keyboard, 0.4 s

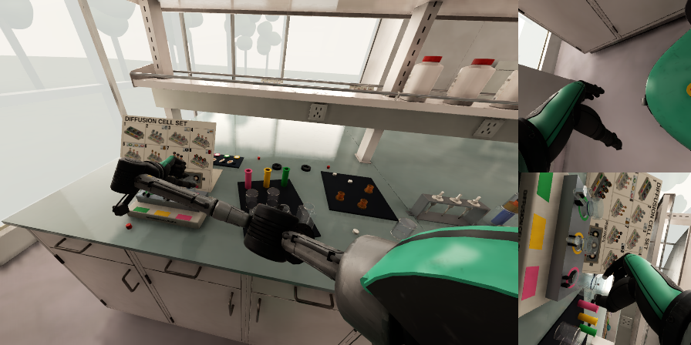R -220 355 481, 62 63 47, -60 -1 80, 22, tips 16 21 124, 15 70 125, 7 45 63, -10 43 56, -22 42 51. L -311 925 -182, -7 98 -20, 47 -14 -87, 96, tips 15 12 123, 21 -106 124, 4 -106 125, -13 -107 122, -28 -104 102. Base. Head -32 28. Camera 1344, 3 54 84, 100 -5 0

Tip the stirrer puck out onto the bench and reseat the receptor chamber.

R> f10 x15
